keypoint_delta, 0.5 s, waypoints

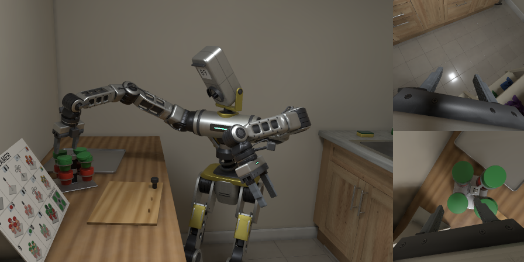R -518 424 1318, -26 94 20, 58 -2 82, 72. L 230 429 926, 49 81 -32, -55 0 -83, 72. Base. Camera 607, 1 24 97, 100 -4 0

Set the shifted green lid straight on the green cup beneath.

R531482547591514443441505471 L500500500 B500500500
